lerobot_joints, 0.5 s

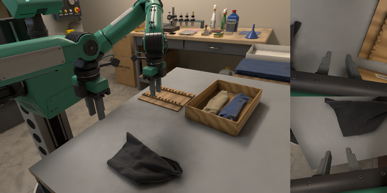R joints 118 41 -97 121 -67 89 -2, 445 -142 198, 1 -1 -100, 99 -17 1, 34. L joints 131 36 -125 115 117 -70 59, 502 157 143, 0 -1 -100, 11 99 -1, 33. Torso joints 501. Base. Camera 830 -488 514, -45 76 -48, 87 48 -6
{"right_j1.pos": 118.0, "right_j2.pos": 41.4, "right_j3.pos": -97.3, "right_j4.pos": 121.4, "right_j5.pos": -66.8, "right_j6.pos": 89.3, "right_j7.pos": -2.0, "right_grip.pos": 31, "left_j1.pos": 130.6, "left_j2.pos": 35.6, "left_j3.pos": -124.9, "left_j4.pos": 115.4, "left_j5.pos": 116.8, "left_j6.pos": -69.5, "left_j7.pos": 58.6, "left_grip.pos": 30, "t1.pos": 501.2, "forward.pos": 0.0, "left.pos": 0.0, "turn_left.pos": 0.0}

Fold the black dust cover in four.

{"right_j1.pos": 114.6, "right_j2.pos": 37.7, "right_j3.pos": -96.3, "right_j4.pos": 120.8, "right_j5.pos": -69.2, "right_j6.pos": 88.2, "right_j7.pos": -19.8, "right_grip.pos": 31, "left_j1.pos": 131.0, "left_j2.pos": 41.1, "left_j3.pos": -124.2, "left_j4.pos": 119.9, "left_j5.pos": 114.5, "left_j6.pos": -71.7, "left_j7.pos": 59.4, "left_grip.pos": 30, "t1.pos": 500.3, "forward.pos": 0.0, "left.pos": -0.1, "turn_left.pos": 0.0}
